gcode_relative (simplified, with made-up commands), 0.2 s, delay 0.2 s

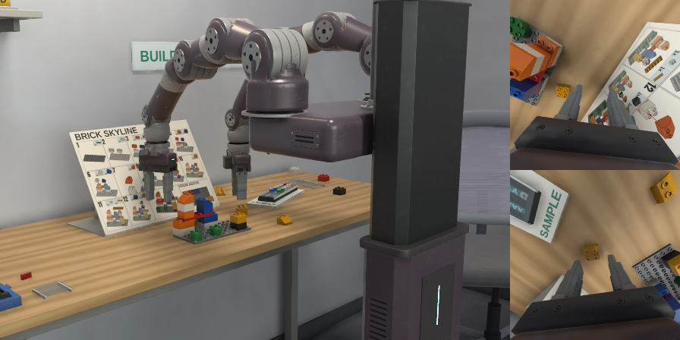R 545 -153 843, 0 0 -100, -87 48 0, 47. L 598 98 867, 0 0 -100, 92 38 0, 46. Base. Camera -775 1046 1261, 71 -68 -19, -69 -72 -1

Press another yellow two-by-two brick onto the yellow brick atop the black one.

T1 G91 G1 X0.4 Y0.0 Z0.3 A0.0 B0.2 C-0.2 S46.9
